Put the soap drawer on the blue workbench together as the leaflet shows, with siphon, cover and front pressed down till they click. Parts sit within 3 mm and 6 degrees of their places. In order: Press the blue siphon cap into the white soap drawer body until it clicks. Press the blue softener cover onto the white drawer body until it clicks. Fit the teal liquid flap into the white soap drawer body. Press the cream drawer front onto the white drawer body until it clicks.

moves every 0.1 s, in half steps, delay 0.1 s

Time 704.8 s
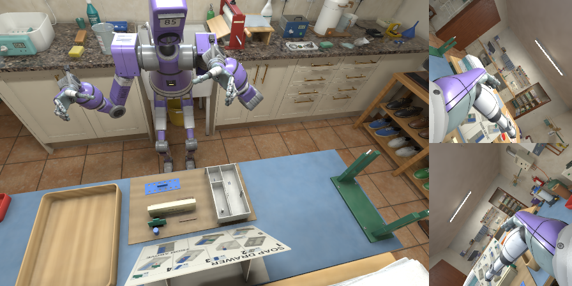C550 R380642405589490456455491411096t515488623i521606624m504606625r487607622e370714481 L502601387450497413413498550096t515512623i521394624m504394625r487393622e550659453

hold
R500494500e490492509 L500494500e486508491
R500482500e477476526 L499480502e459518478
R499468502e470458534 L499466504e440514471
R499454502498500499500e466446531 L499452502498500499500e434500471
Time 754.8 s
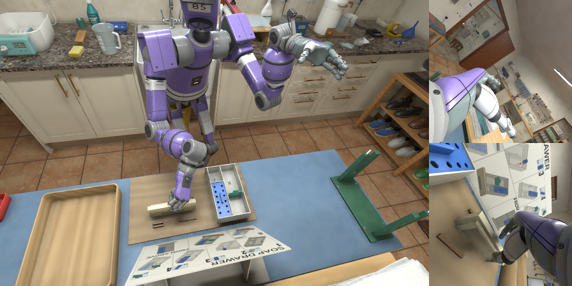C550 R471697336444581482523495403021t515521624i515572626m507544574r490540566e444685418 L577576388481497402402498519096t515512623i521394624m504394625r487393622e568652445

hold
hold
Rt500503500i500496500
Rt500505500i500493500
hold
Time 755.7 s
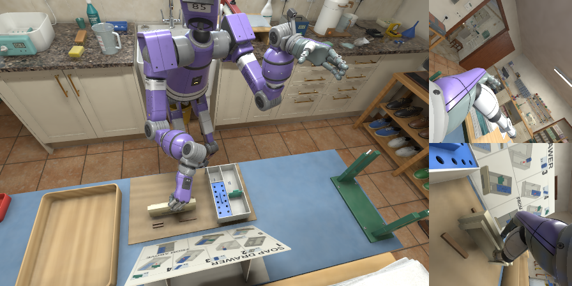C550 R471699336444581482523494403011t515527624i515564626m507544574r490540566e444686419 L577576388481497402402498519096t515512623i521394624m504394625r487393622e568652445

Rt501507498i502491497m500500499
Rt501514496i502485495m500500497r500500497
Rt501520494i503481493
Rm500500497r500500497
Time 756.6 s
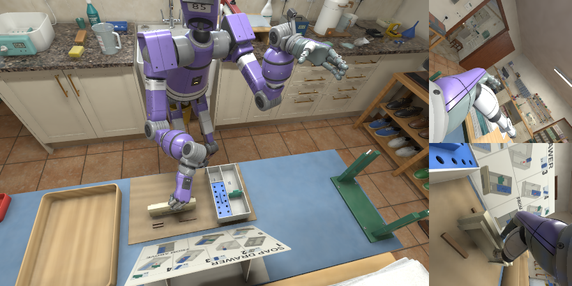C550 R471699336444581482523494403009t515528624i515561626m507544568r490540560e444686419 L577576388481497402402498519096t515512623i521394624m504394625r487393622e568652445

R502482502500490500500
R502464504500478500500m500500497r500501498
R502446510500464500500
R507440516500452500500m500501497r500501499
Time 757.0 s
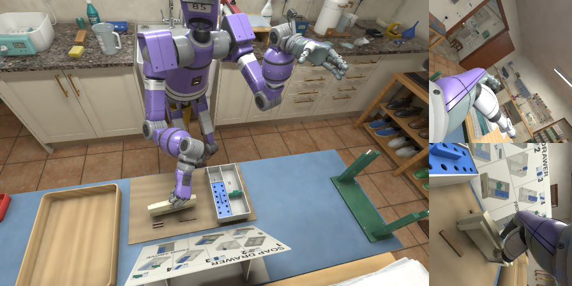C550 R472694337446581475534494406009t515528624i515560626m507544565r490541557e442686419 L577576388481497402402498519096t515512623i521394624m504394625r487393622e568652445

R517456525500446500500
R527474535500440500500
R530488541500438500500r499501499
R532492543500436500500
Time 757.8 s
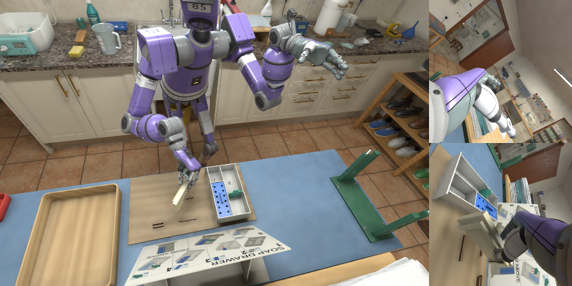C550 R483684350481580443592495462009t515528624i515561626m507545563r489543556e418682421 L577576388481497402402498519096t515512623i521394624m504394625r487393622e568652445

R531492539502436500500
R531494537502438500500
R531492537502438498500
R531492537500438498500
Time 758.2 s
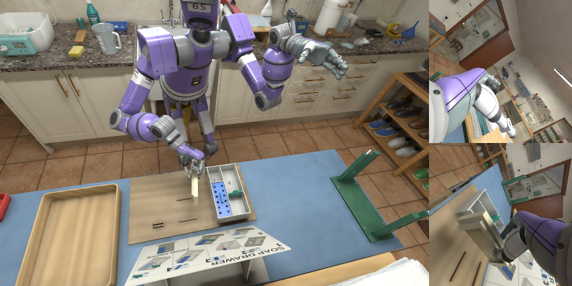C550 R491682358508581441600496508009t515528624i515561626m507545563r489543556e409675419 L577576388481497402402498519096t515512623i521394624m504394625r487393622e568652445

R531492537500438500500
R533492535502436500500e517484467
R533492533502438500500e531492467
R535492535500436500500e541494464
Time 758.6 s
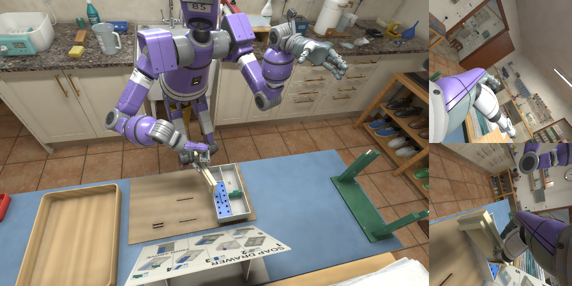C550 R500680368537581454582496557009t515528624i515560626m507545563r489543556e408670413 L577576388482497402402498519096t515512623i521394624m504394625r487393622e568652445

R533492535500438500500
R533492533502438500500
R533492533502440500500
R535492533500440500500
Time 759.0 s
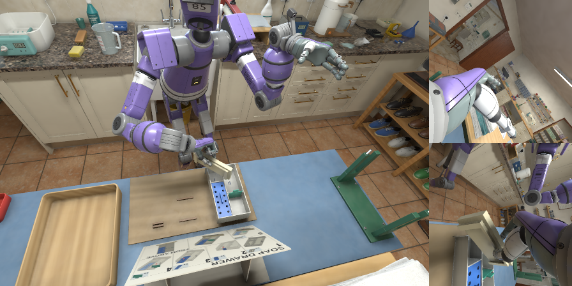C550 R508679376554581475547495588009t515528624i515560626m507545563r489543556e418668405 L577576388482497402402498519096t515512623i521394624m504394625r487393622e568652445

R537492535500438500500
R537494531500438502500
R529506525500444502500e561472468
R521518517500452500500e539466471
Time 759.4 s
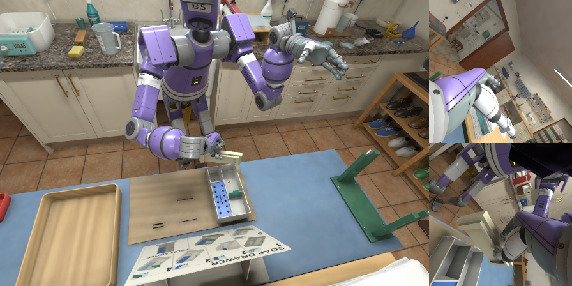C550 R516677385559581502502496600009t515528624i515560626m507545563r489543556e434665397 L577576388482497402402498518096t515512623i521394624m504394625r487393622e568652445

R510524508500466500500e523472477
R504524502498476500500e513478485
R500516500498488500500e506488492
hold
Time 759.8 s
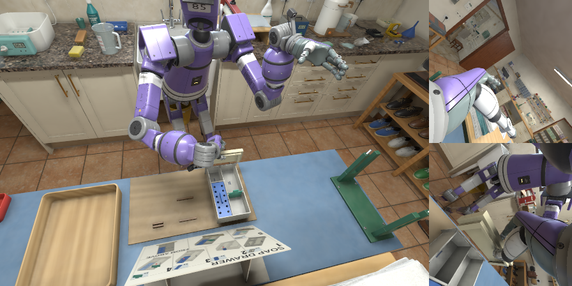C550 R518682387557581516478496597009t515528624i515560626m507545563r489543556e440659392 L577576388482497402402498519096t515512623i521394624m504394625r487393622e568652445

hold
hold
R500500498
hold
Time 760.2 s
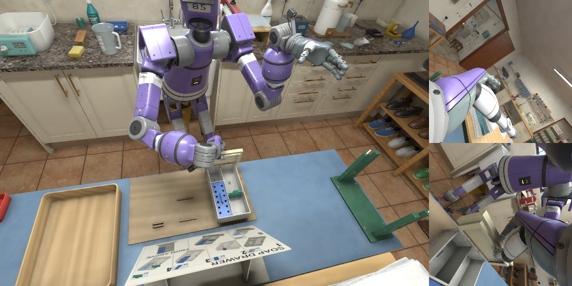C550 R518683387557581516478496597009t515528624i515561626m507545563r489543556e440659392 L577576388481497402402498519096t515512623i521394624m504394625r487393622e568652445

R500500500
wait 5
R500502500
R500504498498500502500
R498506498
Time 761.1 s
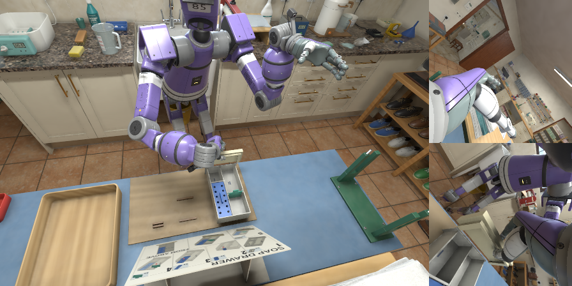C550 R518683387557581516478496597009t515528624i515560626m507545563r489543556e440659392 L577576388481497402402498519096t515512623i521394624m504394625r487393622e568652445

R498508500
R500510500
R500510500
R500508500
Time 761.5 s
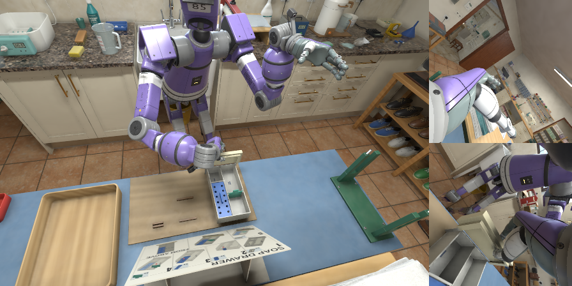C550 R518684386556581515478497597009t515528624i515561626m507545563r489543556e440659392 L577576388481497402402498519096t515512623i521394624m504394625r487393622e568652445

R500508500
R500506500
hold
R500500500
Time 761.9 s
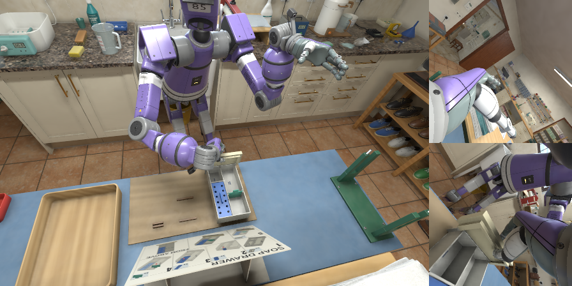C550 R518687386556581515478497597009t515528624i515561626m507545563r489543556e440660393 L577576388481497402402498519096t515512623i521394624m504394625r487393622e568652445

hold
hold
R500518500
R500536500
R500546500
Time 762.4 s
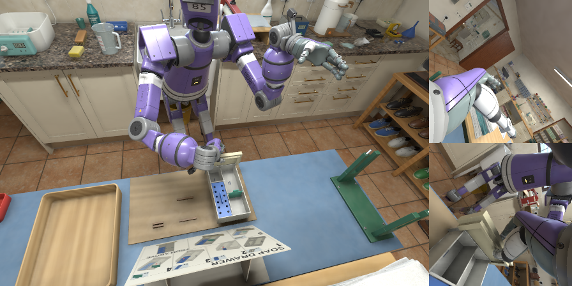C550 R518687386556581515478497597009t515528624i515560626m507545563r489543556e440660393 L577576388481497402402498519096t515512623i521394624m504394625r487393622e568652445

R500548500
R500538500
R500528500
R498522500
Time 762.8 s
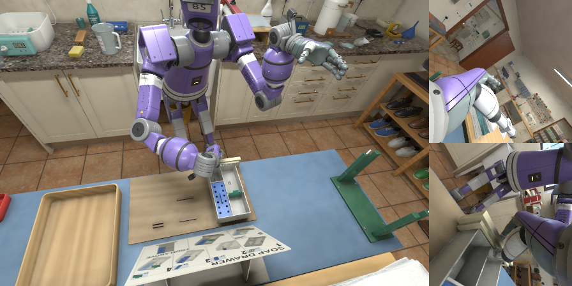C550 R518698386556581516478497597009t515528624i515561626m507545563r489543556e440663395 L577576388481497402402498519096t515512623i521394624m504394625r487393622e568652445

R498520500
R500520500
Rt505519494i503482493
hold
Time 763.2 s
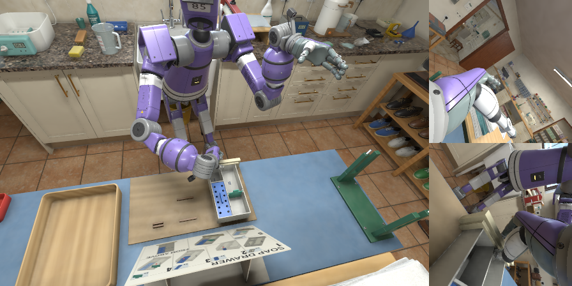C550 R518700386557581515478497597009t513529624i515561626m507545563r489543556e440664396 L577576389481497402402498519096t515512623i521394624m504394625r487393622e568652445

hold
R500508502t503509498i502490497
R500502502t500499500i500499500
R500500502i500501500
R500498500t500499500i500502500
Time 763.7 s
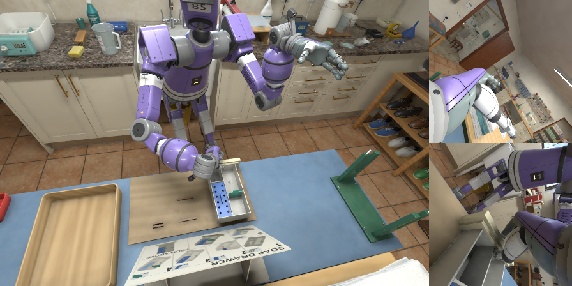C550 R518700386556581515478497598011t513527624i515562626m507545563r489543556e440664396 L577576388481497402402498519096t515512623i521394624m504394625r487393622e568652445

R500480500t500499500i500502500
R498460500t500498500i500503500
R488440500498510498500t500492500i499510500m500499504r500498504
R474432499498522496500t501487500i500515500r500499505e442484498
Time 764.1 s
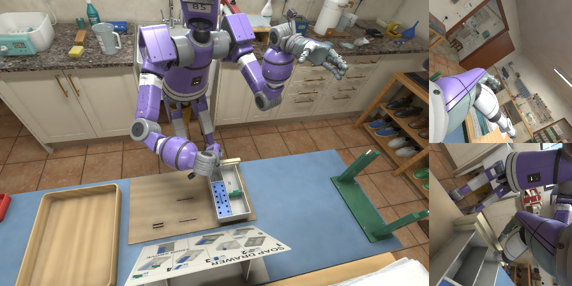C550 R518694386556581515479497598014t513525624i515565626m507545563r489543556e440663395 L577576388481497402402498519096t515512623i521394624m504394625r487393622e568652445

R454444500498536492500t501484501i500517500m499498508r501499505
R440466498496548488500t501490500m499499507r501499506
R432476497495556486500t501496500m499500506
R432476497495558486500m500501504r500499504
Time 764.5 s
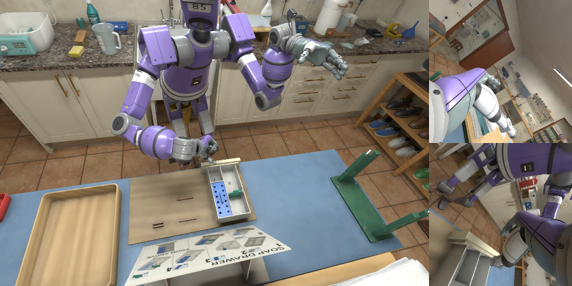C550 R507683385563578493509501600037t514510624i515582626m506543571r490541563e422661398 L577576388481497402402498519096t515512623i521394624m504394625r487393622e568652445

R434476496495558486500
R436478498495556486500
R442480498496548488500
R450482498498542490500e414416551
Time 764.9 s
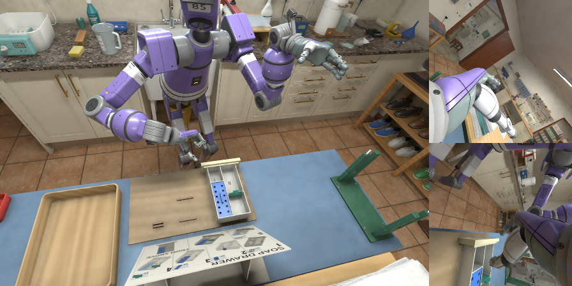C550 R493678383560571464550502587038t515510624i515583626m506544574r490540566e394654411 L577576388481497402402498519096t515512623i521394624m504394625r487393622e568652445

R464486497498532492500
R478492499498520494500
R490496498498510496500
hold
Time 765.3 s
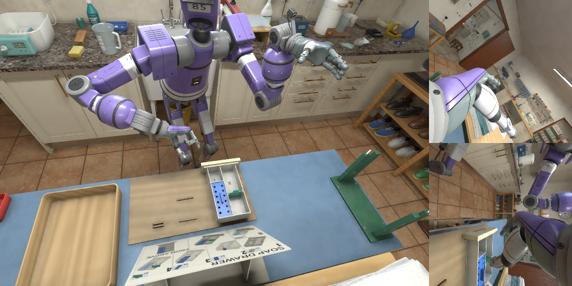C550 R486675382555567450567500574038t515510624i515583626m506544574r490540566e380638420 L577576388481497402402498519096t515512623i521394624m504394625r487393622e568652445

hold
hold
hold
hold
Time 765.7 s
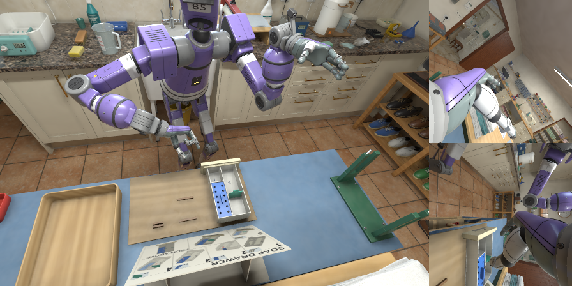C550 R486675382555567450567500574038t515510624i515583626m506544574r490540566e380638420 L577576388481497402402498519096t515512623i521394624m504394625r487393622e568652445

hold
hold
hold
hold
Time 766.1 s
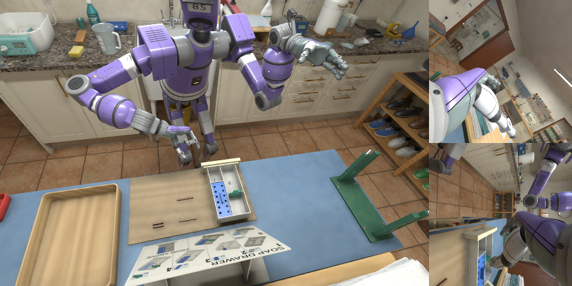C550 R486675382555567450567500574038t515510624i515583626m506544574r490540566e380638420 L577576388481497402402498519096t515512623i521394624m504394625r487393622e568652445

done
